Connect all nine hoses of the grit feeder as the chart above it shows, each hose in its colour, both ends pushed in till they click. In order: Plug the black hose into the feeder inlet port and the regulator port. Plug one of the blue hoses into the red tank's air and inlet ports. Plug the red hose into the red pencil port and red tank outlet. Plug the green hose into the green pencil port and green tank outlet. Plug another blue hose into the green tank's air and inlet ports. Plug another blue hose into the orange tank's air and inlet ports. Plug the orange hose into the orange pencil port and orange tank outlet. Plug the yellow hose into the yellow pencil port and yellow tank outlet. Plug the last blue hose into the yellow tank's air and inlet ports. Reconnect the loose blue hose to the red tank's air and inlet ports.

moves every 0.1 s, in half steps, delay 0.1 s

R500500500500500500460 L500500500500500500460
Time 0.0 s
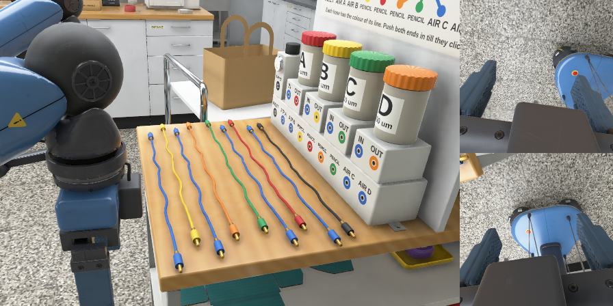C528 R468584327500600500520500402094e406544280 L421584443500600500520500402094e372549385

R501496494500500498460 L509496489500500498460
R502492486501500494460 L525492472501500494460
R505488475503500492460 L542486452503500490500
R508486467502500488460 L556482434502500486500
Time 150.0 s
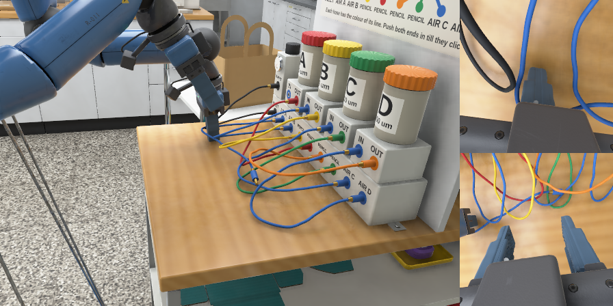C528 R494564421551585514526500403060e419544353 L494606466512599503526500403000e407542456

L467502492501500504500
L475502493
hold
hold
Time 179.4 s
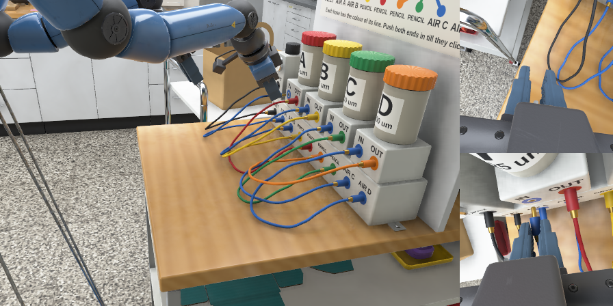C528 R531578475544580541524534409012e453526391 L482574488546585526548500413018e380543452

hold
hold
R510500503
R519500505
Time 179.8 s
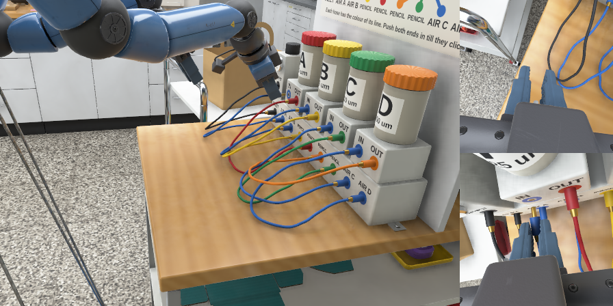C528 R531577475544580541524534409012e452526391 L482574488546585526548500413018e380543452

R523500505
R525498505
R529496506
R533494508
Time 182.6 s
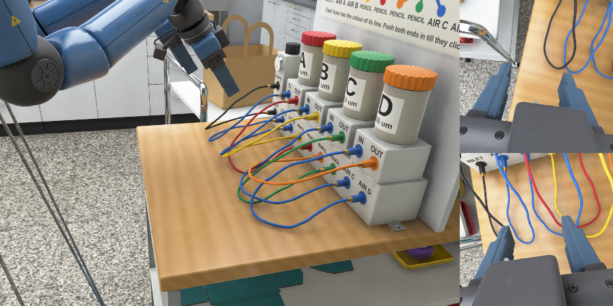C528 R501566452549584521526509404060e431540374 L478566487551585517531500405060e378543450

R448492461488500498500 L496490499500506500500
R466494474492500499500 L498494498500504500500
R484498486
hold
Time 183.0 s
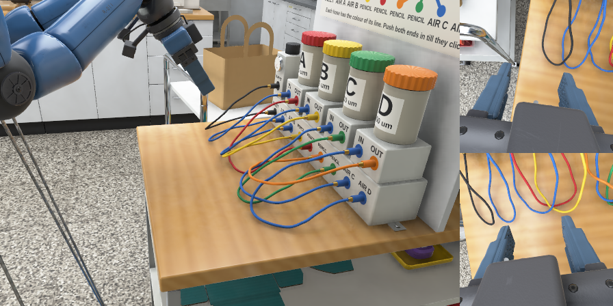C528 R490564443551585515526501404060e425542367 L476564487551585514526500404060e378543450

hold
hold
hold
hold
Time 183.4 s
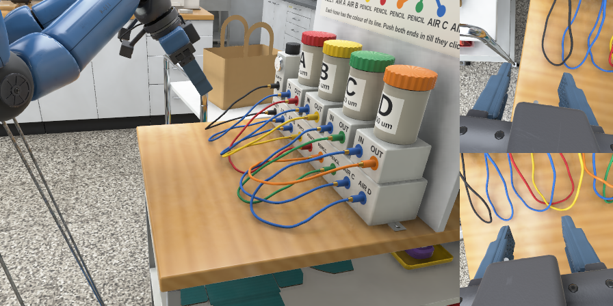C528 R488564442551585514526500404060e425542367 L477564487551585514526500403060e378543450

hold
hold
hold
hold
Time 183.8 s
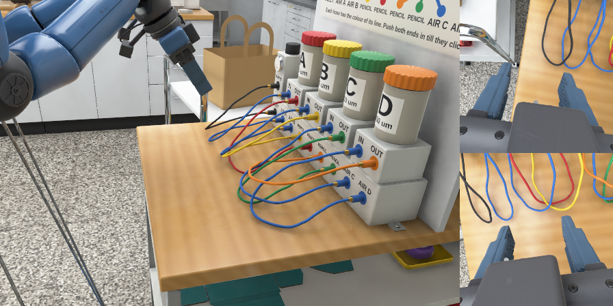C528 R488564442551585514526500404060e425542367 L476564487551585514526500403060e378543450

hold
hold
hold
hold
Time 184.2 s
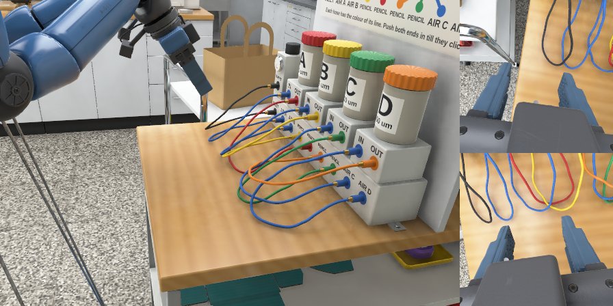C528 R488564442551585514526500404060e425542367 L477564487551585514526500403060e378543450

done
